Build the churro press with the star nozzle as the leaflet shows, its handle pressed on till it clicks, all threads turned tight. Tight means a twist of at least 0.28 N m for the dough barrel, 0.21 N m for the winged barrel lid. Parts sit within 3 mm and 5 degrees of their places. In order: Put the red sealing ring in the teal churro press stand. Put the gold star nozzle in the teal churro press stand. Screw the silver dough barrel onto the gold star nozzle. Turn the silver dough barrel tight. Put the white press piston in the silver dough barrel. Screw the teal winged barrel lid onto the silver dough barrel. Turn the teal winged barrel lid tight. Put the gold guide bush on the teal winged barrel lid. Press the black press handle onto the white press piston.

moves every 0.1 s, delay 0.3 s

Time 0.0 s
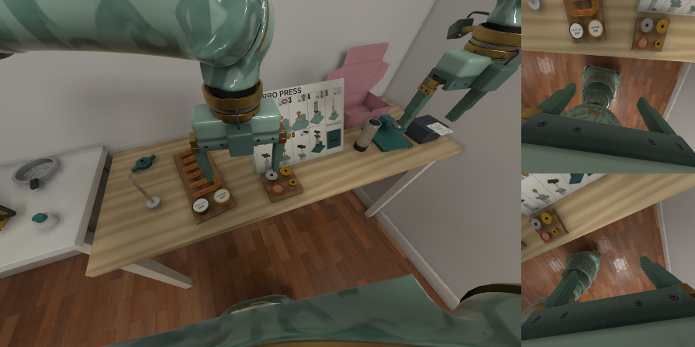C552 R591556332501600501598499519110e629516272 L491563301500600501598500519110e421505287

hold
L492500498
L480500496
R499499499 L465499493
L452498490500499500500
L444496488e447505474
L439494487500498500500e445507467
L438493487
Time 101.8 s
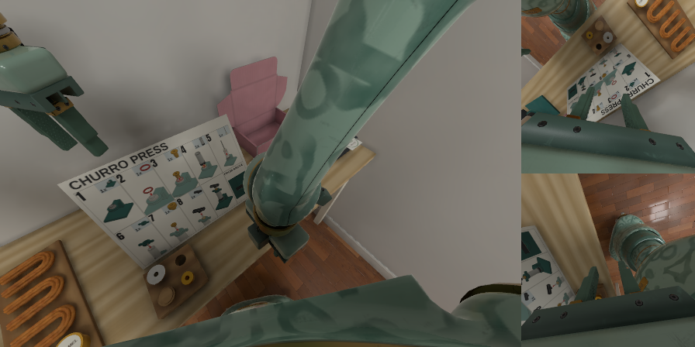C552 R506598279500600500560500420036e536477285 L431547299500600500402500522048e377510254

R457531503500465500500
R450532497500457500500e472550527
R446528491500453501500e482562534
R443521485500452501500e486570532
R443515481500452501500e484572521 Le500500500
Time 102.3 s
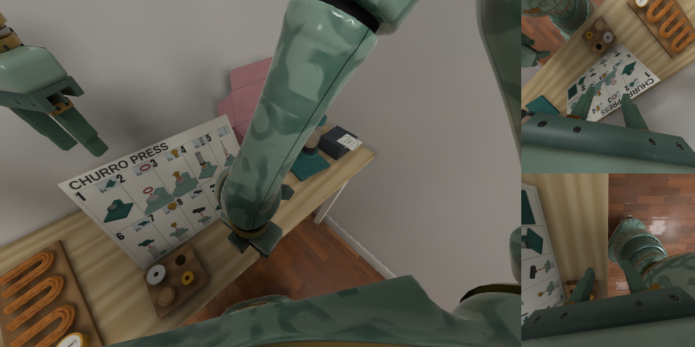C552 R493607280501600499584499446050e526489292 L431547299500600500402500522048e377510254

R446508478501457501500e481565508
R452503477501463502500e481556499
R463503480500472501500e482544493
R475504486500481501500e487535493
R487503492500491501500e494521496
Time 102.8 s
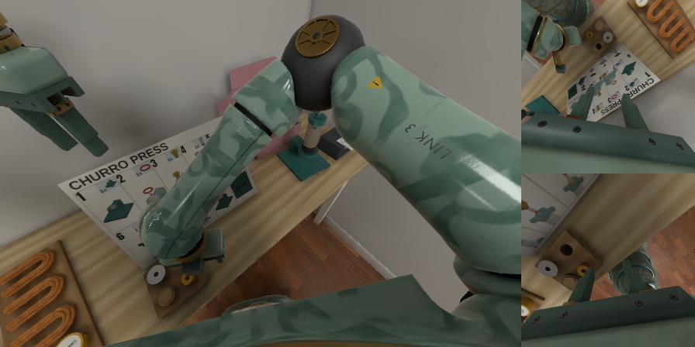C552 R464617272501600499597499525050e516523304 L431547299500600500402500522048e377510254

Re499508499
R499499499
hold
R500501500
R500509500500499500500e500511500
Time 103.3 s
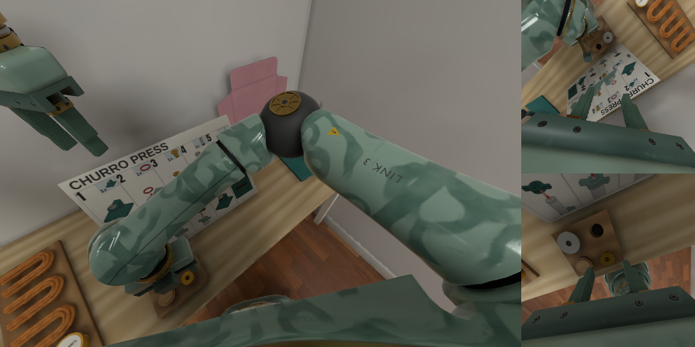C552 R453619266501600500585500553050e511538302 L431547299500600500402500522048e377510254

R500517499e500521499
R499519499e501523499
R499517499e502519499
R500515499e500515498
R501512500e500513498
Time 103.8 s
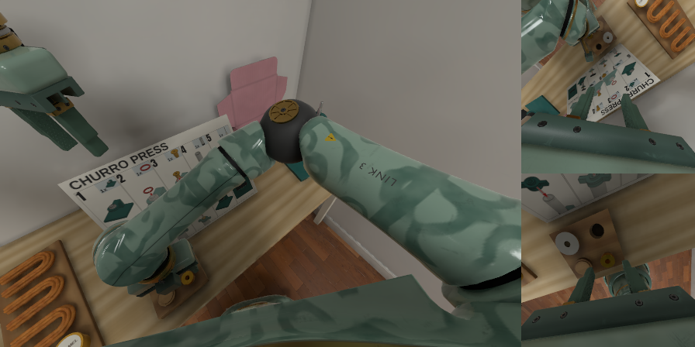C552 R453622266500600500585500553050e511542302 L431547299500600500402500522048e377510254

R501509500e501511499
R500506500e502510499
Re502506500
hold
hold
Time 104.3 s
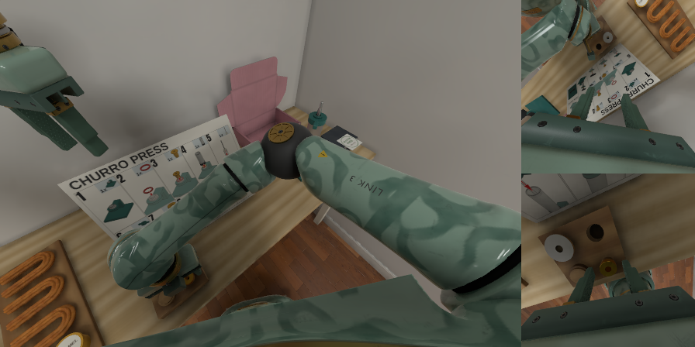C552 R452629266500600500585500553050e511550301 L431547299500600500402500522048e377510254

hold
R500500499500500500472
hold
hold
R501500500
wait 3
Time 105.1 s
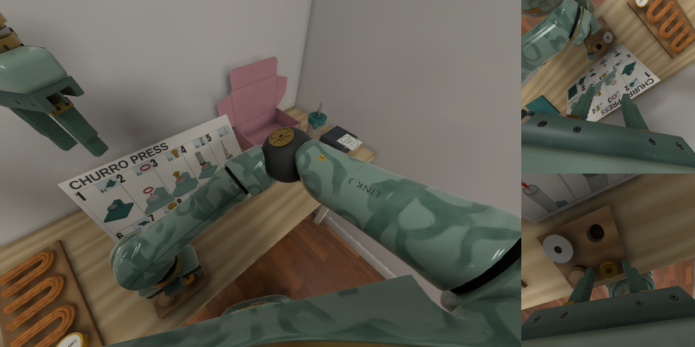C552 R452630266500600500585500553050e511552301 L431547299500600500402500522048e377510254

hold
R500493500500500500492e501499501
R500482500e503498503
R504472505e508492508
R510466514e515483514
R518463526e524476520
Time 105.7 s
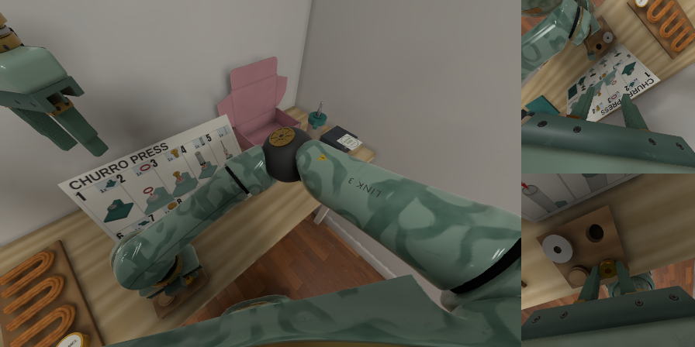C552 R452629266500600500585500553029e512551301 L431547299500600500402500522048e377510254

R525462535e533473523
R531463542e542474524
R534466545
R536470545
R537473546
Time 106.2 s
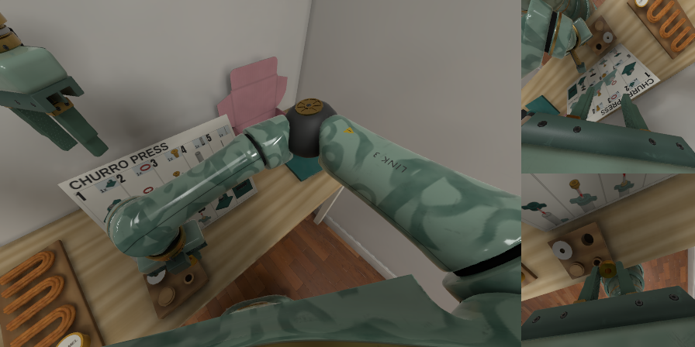C552 R459612276500600500585501553029e522543309 L431547299500600500402500522048e377510254

R538475547
R539477547
R539478547e547491503
R540478547e545496501
R540479547e543494498
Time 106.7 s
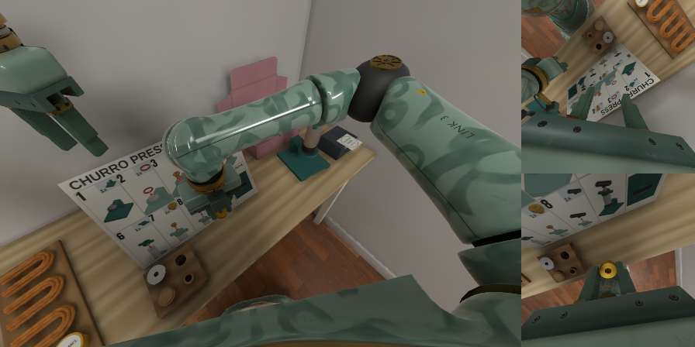C552 R477597300500600500585500553029e547532318 L431547299500600500402500522048e377510254

R540480548e538494496
R540479548
R541480547
R540480547
R540480547
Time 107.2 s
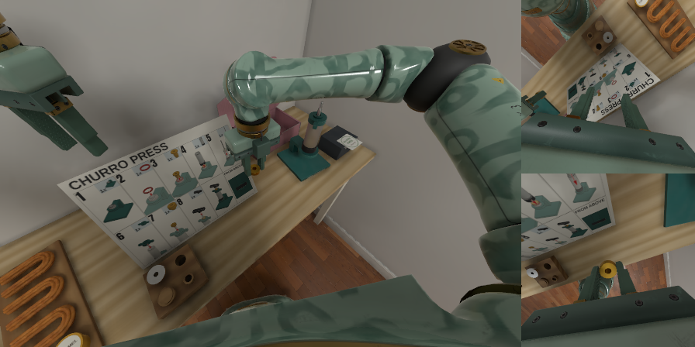C552 R497586324500600500585500553029e570528318 L431546299500600500402500522048e377510254

R540479547501500500500
R540479547
R539479547
R539479547
R538480546
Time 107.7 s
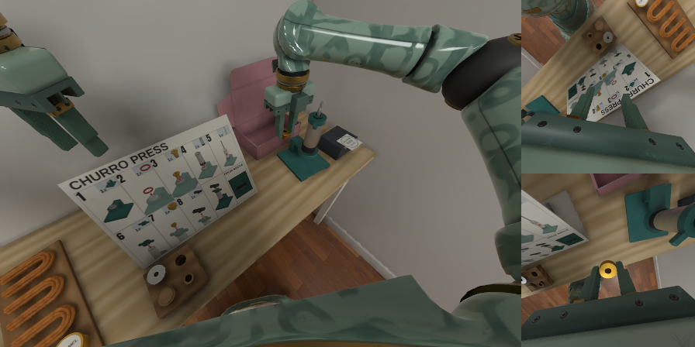C552 R518575349500600499585500553029e582526315 L431547299500600500402500522048e377510254

R535482543
R529485537
R522489528
R514493517
R506497507
